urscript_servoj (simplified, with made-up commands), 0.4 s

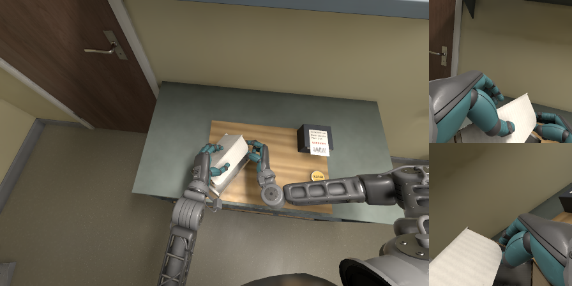R joints 14 58 -79 118 125 76 8, 417 -221 135, 82 45 -36, 51 -86 7, 0, tips 14 40 124, 23 52 126, 5 52 124, -10 44 56. L joints -19 2 -37 119 -2 -30 42, 382 -113 201, 22 -76 -62, -95 -2 -30, 46, tips 19 -15 125, 21 -76 125, 4 -76 126, -12 -77 121. Torso joints 477. Base. Camera 213 -20 815, 34 -13 -93, -36 -93 0
right: servoj([0.2438, 1.0173, -1.3795, 2.0610, 2.1813, 1.3254, 0.1309])
right: rq_move(255)
right: set_thumb([0.014, 0.040, 0.124])
right: set_index([0.023, 0.052, 0.126])
right: set_middle([0.005, 0.052, 0.124])
right: set_ring([-0.010, 0.044, 0.056])
left: servoj([-0.3298, 0.0409, -0.6512, 2.0736, -0.0343, -0.5300, 0.7286])
left: rq_move(133)
left: set_thumb([0.019, -0.015, 0.125])
left: set_index([0.021, -0.076, 0.125])
left: set_middle([0.004, -0.076, 0.126])
left: set_ring([-0.012, -0.077, 0.121])
set_torso([0.477])
set_base([0.000, 0.000, 0.0000])

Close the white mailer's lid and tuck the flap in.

right: servoj([0.2442, 1.0204, -1.3789, 2.0633, 2.1831, 1.3254, 0.1295])
right: set_thumb([0.019, 0.074, 0.106])
right: set_index([0.018, 0.031, 0.116])
right: set_middle([0.005, 0.037, 0.115])
left: servoj([-0.3296, 0.0194, -0.6464, 2.0744, -0.0781, -0.5866, 0.7733])
left: rq_move(132)
left: set_thumb([0.007, -0.014, 0.124])
left: set_index([0.020, -0.076, 0.126])
left: set_ring([-0.013, -0.076, 0.122])
set_base([0.000, 0.000, 0.0001])
